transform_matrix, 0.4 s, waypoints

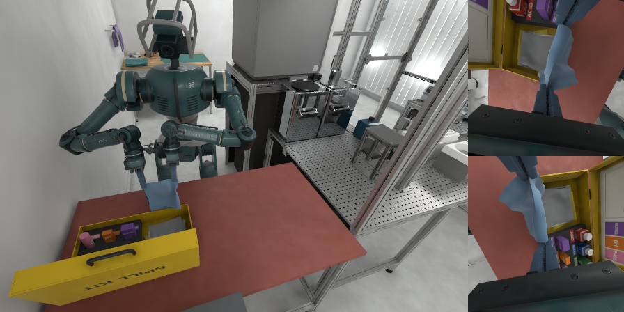R 412 -151 207, 34 10 -94, 93 13 35, 3. L 396 -31 210, 35 -3 -94, -93 -13 -34, 2. Base. Camera 1095 85 843, -78 15 -60, 16 99 4
right matrix: -0.160 0.928 0.337 0.412 0.986 0.133 0.101 -0.151 0.049 0.348 -0.936 0.207; gripper: 0.003
left matrix: 0.113 -0.929 0.351 0.396 -0.991 -0.132 -0.030 -0.031 0.074 -0.345 -0.936 0.210; gripper: 0.002
base: 0.000 0.000 0.000

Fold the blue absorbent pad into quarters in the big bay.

right matrix: -0.160 0.928 0.337 0.412 0.986 0.133 0.101 -0.151 0.049 0.349 -0.936 0.207; gripper: 0.005
left matrix: 0.113 -0.929 0.351 0.396 -0.991 -0.132 -0.029 -0.031 0.073 -0.345 -0.936 0.210; gripper: 0.005
